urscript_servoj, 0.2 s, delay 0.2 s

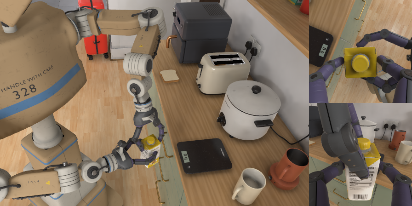R joints 45 9 -70 73 -12 5 133, 466 134 192, 34 92 -18, 94 -34 0, 47, tips 0 -31 145, 0 33 146. L joints 104 21 -107 99 -65 -7 -122, 469 140 213, 33 -12 -94, -34 -94 0, 62, tips 0 40 146, 0 -39 146. Torso joints 675. Camera 786 -351 971, -39 61 -69, 81 58 5
servoj([0.7838, 0.1637, -1.2287, 1.2704, -0.2174, 0.0859, 2.3126]) # right
rq_move(160) # right
set_thumb([0.000, -0.031, 0.145]) # right
set_index([0.000, 0.033, 0.146]) # right
servoj([1.8114, 0.3619, -1.8744, 1.7346, -1.1311, -0.1194, -2.1213]) # left
rq_move(130) # left
set_thumb([0.000, 0.040, 0.146]) # left
set_index([0.000, -0.039, 0.146]) # left
set_torso([0.675])

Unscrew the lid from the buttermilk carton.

rq_move(190) # right
set_thumb([0.000, 0.001, 0.133]) # right
set_index([0.000, -0.015, 0.124]) # right
servoj([1.8636, 0.2961, -1.8714, 1.5878, -1.2007, 0.0757, -2.2420]) # left
rq_move(127) # left
